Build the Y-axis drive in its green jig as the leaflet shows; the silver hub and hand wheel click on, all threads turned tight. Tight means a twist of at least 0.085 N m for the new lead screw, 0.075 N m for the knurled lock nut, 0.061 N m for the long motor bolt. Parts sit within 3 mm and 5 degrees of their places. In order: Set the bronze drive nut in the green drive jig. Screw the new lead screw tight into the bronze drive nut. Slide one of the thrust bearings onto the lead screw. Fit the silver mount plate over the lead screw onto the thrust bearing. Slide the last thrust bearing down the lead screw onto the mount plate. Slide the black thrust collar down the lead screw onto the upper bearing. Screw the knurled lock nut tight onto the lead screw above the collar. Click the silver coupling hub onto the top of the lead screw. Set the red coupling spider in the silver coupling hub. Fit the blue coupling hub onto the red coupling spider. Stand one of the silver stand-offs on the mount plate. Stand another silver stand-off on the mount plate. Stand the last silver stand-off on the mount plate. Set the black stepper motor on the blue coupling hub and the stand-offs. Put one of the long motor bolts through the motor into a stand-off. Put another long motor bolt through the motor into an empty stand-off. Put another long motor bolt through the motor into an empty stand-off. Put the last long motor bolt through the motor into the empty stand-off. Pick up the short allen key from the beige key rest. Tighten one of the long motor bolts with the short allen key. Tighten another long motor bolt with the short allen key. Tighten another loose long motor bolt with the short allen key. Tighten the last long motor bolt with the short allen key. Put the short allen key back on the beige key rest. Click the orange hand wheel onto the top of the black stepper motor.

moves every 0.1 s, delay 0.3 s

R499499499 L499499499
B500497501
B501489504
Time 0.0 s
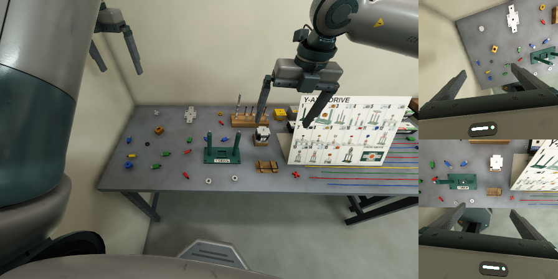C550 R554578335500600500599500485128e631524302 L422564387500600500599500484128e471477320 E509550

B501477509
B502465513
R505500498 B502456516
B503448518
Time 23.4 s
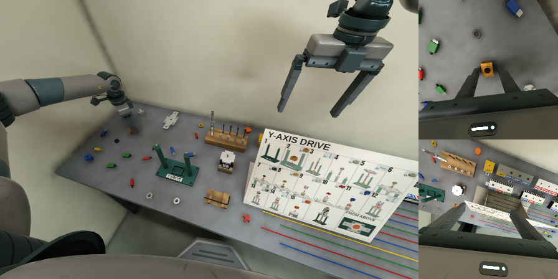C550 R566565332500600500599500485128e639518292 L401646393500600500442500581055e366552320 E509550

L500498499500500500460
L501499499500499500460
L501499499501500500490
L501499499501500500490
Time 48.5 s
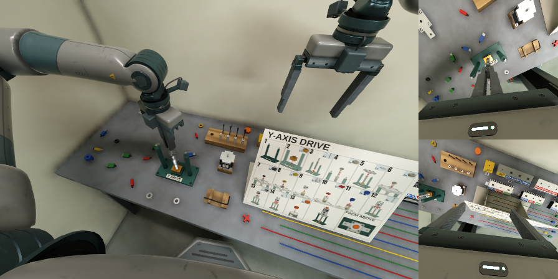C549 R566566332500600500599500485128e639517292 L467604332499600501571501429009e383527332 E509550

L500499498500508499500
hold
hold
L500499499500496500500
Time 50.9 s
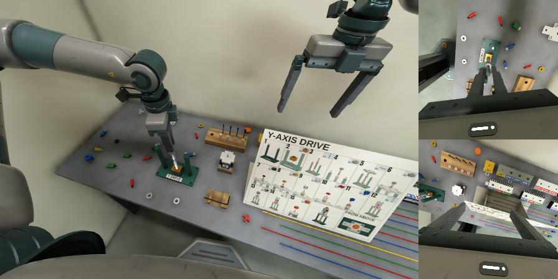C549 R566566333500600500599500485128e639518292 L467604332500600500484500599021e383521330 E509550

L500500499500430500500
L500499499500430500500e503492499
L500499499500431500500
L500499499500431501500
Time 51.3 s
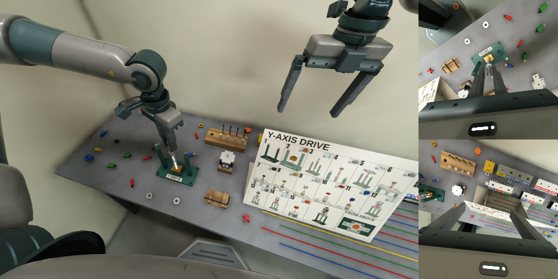C549 R566566333500600500599500485128e638517292 L467604332500600500417500555021e384518330 E509550

L500499498500431500500e504492499
L500499499500430500500
L500499499501430500500
L499500499500434501500e504493500
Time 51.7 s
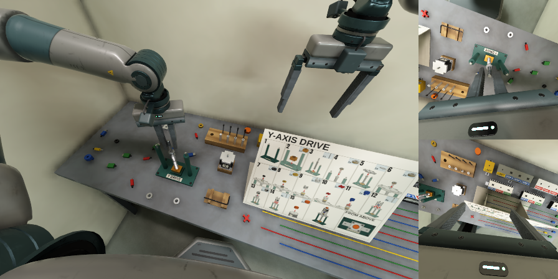C549 R566566333500600500599500485128e638518292 L467604332500600500403500476021e385516329 E509550

L500499499500454500500
L500499499500476500479
hold
hold
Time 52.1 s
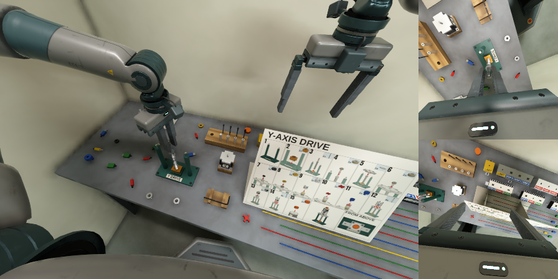C549 R566566333500600500599500485128e638518292 L467604332500600500452500412021e385513329 E509550

hold
hold
hold
hold
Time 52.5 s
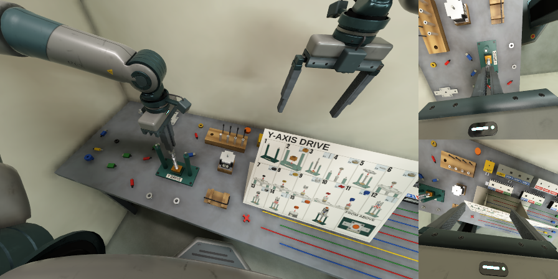C549 R566566333500600500599500485128e638517292 L467604332500600500471500404009e385512329 E509550

hold
hold
L499500499
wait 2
L499500499500523500500
L499500499500546500500e501506502
L500501499500563500500
L500501500500568500500
L500501500500570500500e500508503
L500501500501570499500
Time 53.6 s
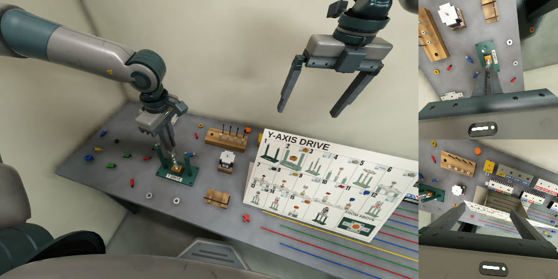C549 R566566333500600500599500485128e638518292 L467604332500600500451500413009e385513329 E509550

L500501500501570499500
L501501500501570499500e498508502
L501501500501570499500
L501501500501570499500
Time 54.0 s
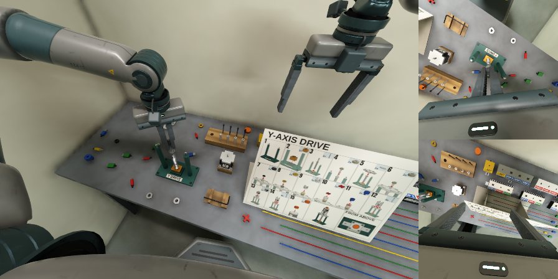C549 R566565333500600500599500485128e638517292 L467604332500600499403499476009e385515330 E509550

L502501500501571498500e497510501
L502501500500571498500
L502501500500570498500e496510501
L502501499500570498500
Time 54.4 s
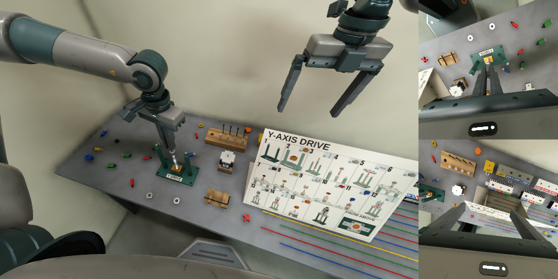C549 R566565333500600500599500485128e639517292 L466604332498600499417499555009e385518330 E509550

L502501499499570498500e495508500
L502501499499571498500
L502501499499570498500
L502501498499570498500e496510500
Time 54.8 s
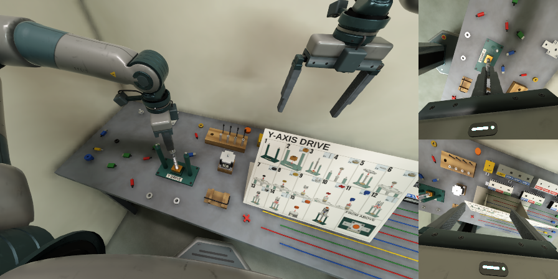C549 R566565333500600500599500485128e639517292 L466604333498600500475499597009e385520331 E509550

L502501498498570498500
L502501498498571499500e496507501
L502501498498571499500
L501501497499570499500
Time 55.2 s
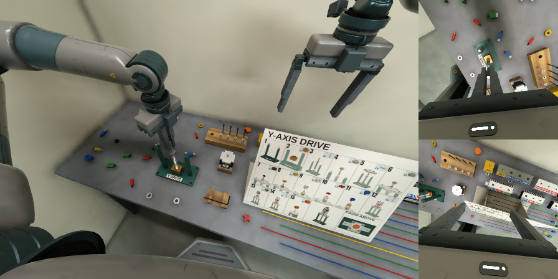C549 R566565333500600500599500485128e639517292 L466604333498600501563500578009e384522331 E509550

L501501497499570499500e496508500
L501501497499570499500
L501501498498570499500
L501501498499570500500e500508502
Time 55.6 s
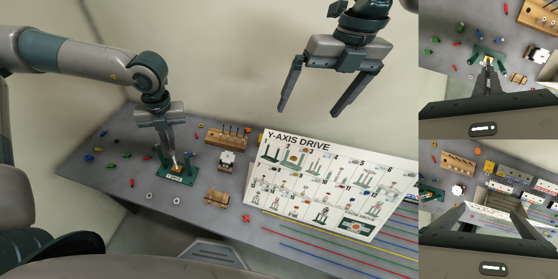C549 R566566333500600500599500485128e638517292 L467605333499600501600501505009e383525331 E509550

L500501498499570500500
L500501498499567500500e499505501
L500501498499547500500
L500500498499525500512
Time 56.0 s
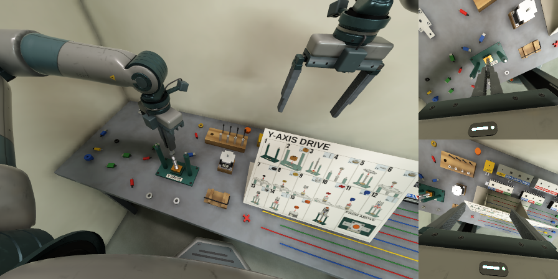C549 R566565333500600500599500485128e638517292 L467605333499600501571501430009e383527332 E509550

hold
L500500499
hold
L500499499500496500500
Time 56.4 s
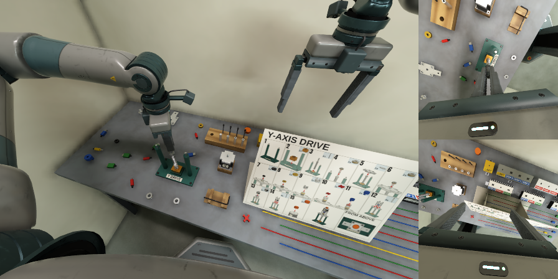C549 R566566333500600500599500485128e638518292 L467605332500600500518500402018e383528332 E509550

L500499499500477500500
L500499499500455500500e501498500
L500499499501439500500
L500499499501433500500e500493499
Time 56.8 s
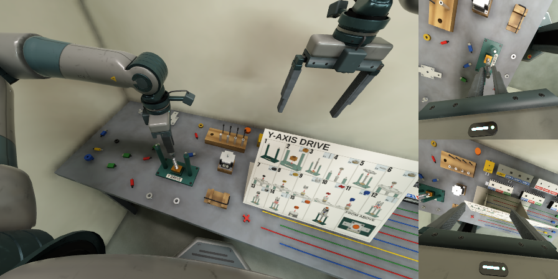C549 R566566333500600500599500485128e639517292 L467605332500600500517500401021e383529332 E509550

L500499499500431500500
L500499499500430500500
L500499499500430500500e502496500
L500500499500431500500
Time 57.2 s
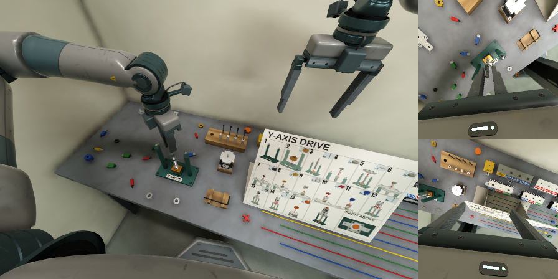C549 R566566333500600500599500485128e638517292 L467605332500600500571500430021e383527332 E509550

L500500499500431500500e501493499
L500500499500430500500
L500499499500430500500
L500499499500430500500e501493499
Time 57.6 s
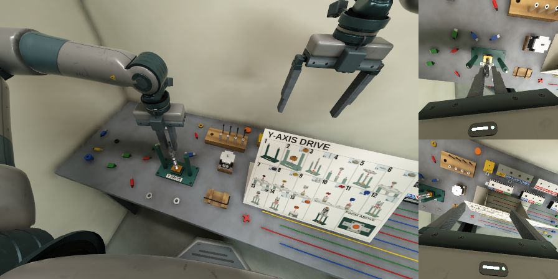C549 R566565333500600500599500485128e638517292 L467605332500600500600500505021e383526331 E509550

L500499499500431500500
L500499499501431500500
L500499499501431500500e502495500
L500499499500430500500
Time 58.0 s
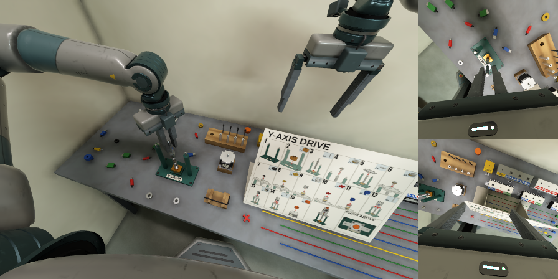C549 R566565333500600500599500485128e638517292 L467605332500600500571500571021e383523331 E509550

L500499499500430500500e502492499
L500499498500430500500
L500499499500431500500
L500499499500431500500e502493499
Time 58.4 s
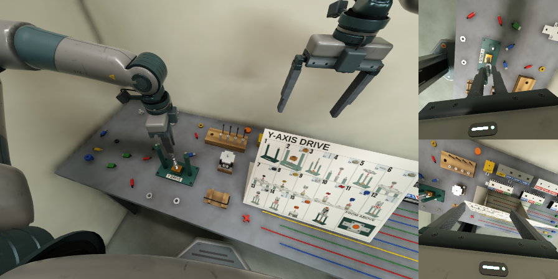C549 R566566333500600500599500485128e638517292 L467605332500600500485500599021e383521331 E509550

L500499499500431500500
L500499499500430501500
L500499499500430501500
L500499499500430501500e502492500
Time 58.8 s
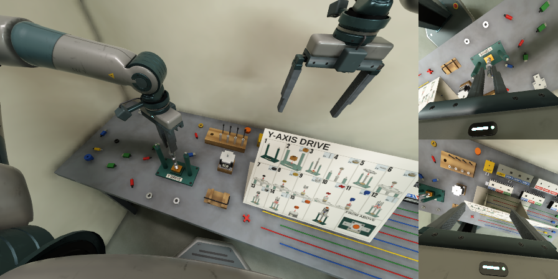C549 R566565333500600500599500485128e638517292 L467605332500600500417500556021e384519330 E509550

L499499499501431500500
L499499499501431500500
L500500499500431500500e503493499
L500500499500434500500
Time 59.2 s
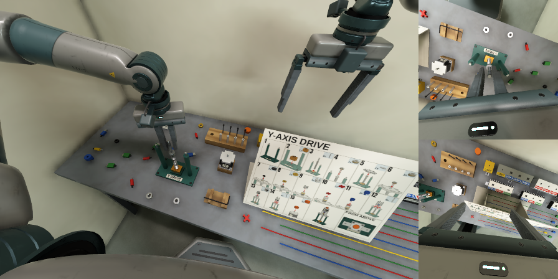C549 R566565333500600500599500485128e638517292 L467605332500600500401500486021e385517330 E509550

L500499499500453500500
L500499498500475500479
hold
hold
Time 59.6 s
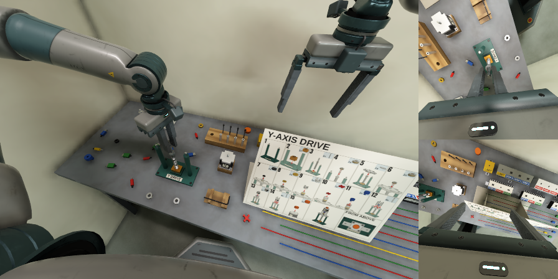C549 R566565333500600500599500485128e639517292 L467605333500600500451500413021e385514329 E509550

L500499499
hold
hold
hold
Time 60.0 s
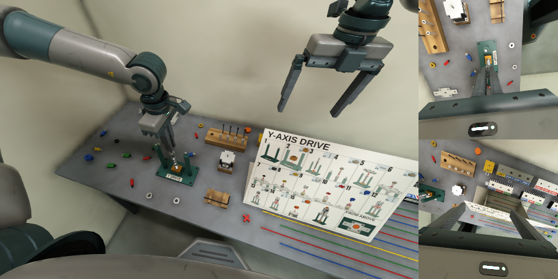C549 R566565333500600500599500485128e638517292 L467605332500600500472500404009e385513329 E509550

L500499499500523500500
L500500499500547500500e500505502
L500500499500563500500
L500500499500568500500
L500500499500569500500e500508503
L500500500500570499500
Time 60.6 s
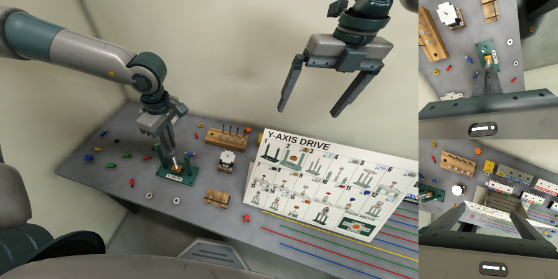C549 R566565333500600500599500485128e638517292 L467605332500600500459500409009e385514329 E509550

L500500500500570499500
L500500500501570499500e498508501
L501500499501570498500
L501500499501570498500e497507500
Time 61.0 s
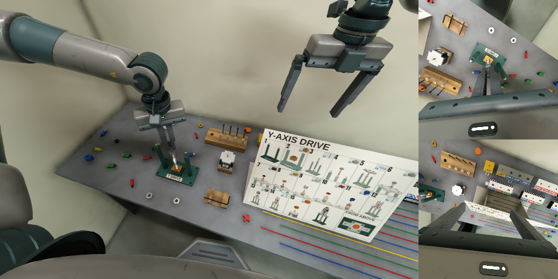C549 R566565333500600500599500485128e639517292 L467605332499600499403499477009e385516330 E509550

L502500500500570498500
L502500500500570498500e496507500
L502500500500570498500
L502500499500570498500
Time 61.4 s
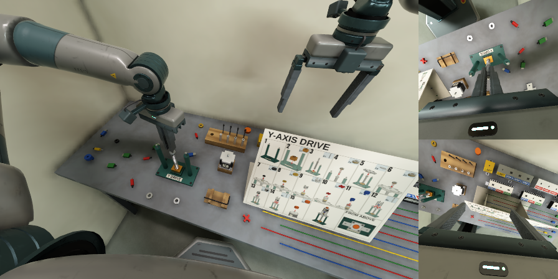C549 R566565333500600500599500485128e639517292 L466606332499600499412499548009e385519331 E509550

L502500499500570497500e495510499
L502500499499570498500
L502500498499570498500e494507499
L502500498499570498500
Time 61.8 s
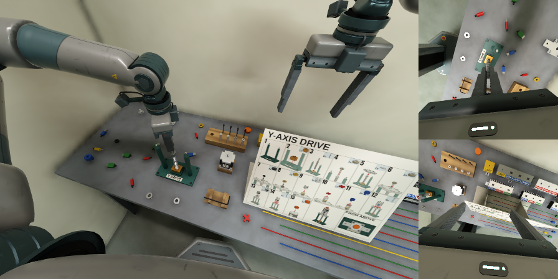C549 R566565333500600500599500485128e639517292 L466606332498600500487500599009e385521331 E509550

L502500498499570498500
L502500498498570498500e496509500
L501500498498570498500
L501500498498569499500e496507500
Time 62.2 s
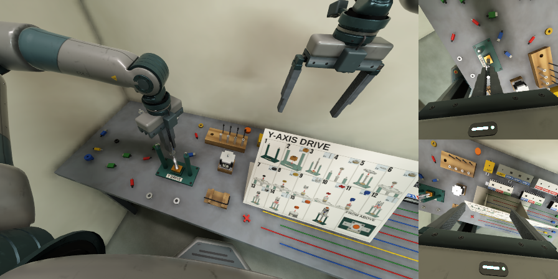C549 R566565333500600500599500485128e639517292 L466606333498600501565500576009e384523331 E509550

L501500497499569499500
L501500497499570499500e498506500
L501500497499570499500
L501500498499570500500
